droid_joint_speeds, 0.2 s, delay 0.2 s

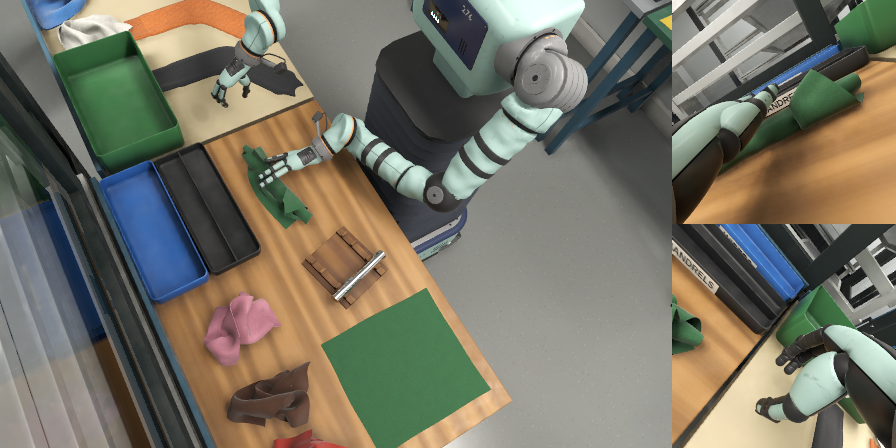R joints 78 64 -96 111 54 -63 106, 503 -212 899, 0 0 -100, 100 0 0, 40, tips 12 13 105, 18 65 105, 3 66 106. L joints 38 13 -73 84 -6 -87 137, 473 -32 791, 48 -21 -85, -87 -26 -43, 25, tips 47 -87 62, 22 -120 82, 4 -128 86. Torso joints 293. Base. Camera 751 552 1938, -27 -31 -91, -87 49 8

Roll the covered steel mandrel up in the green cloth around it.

[0.00, 0.00, 0.00, 0.00, 0.00, 0.00, 0.00, 0.50, 0.000, 0.000, 0.000, 0.000, 0.000, 0.000, 0.000, 0.000, 0.000, -0.10, -0.01, -0.03, 0.05, -0.08, -0.06, 0.02, 0.69, 0.000, 0.000, 0.000, 0.000, 0.000, 0.000, 0.000, 0.000, 0.000, 0.000, 0.000, 0.000, 0.00]
